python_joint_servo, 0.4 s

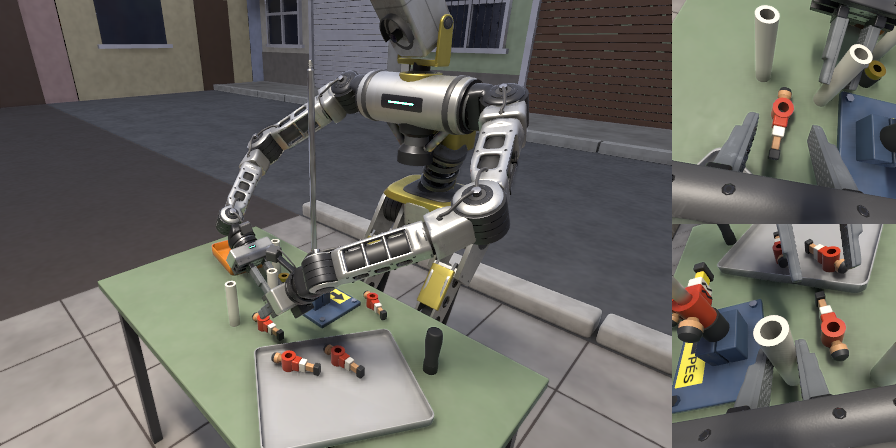R joints 45 42 -76 76 -55 48 -92, 438 -97 683, 0 82 -57, 100 0 0, 23. L joints 63 23 -93 66 -63 42 -70, 498 -5 702, 0 -70 -71, -100 -1 0, 51. Torso joints 336. Base. Camera 913 600 1224, -64 -65 -41, -71 70 1
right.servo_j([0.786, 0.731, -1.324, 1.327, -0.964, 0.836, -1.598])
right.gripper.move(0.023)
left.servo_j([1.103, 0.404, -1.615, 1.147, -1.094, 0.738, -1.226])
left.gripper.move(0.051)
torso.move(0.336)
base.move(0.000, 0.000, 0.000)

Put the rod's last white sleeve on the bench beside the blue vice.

right.servo_j([0.786, 0.732, -1.324, 1.330, -0.965, 0.834, -1.598])
right.gripper.move(0.054)
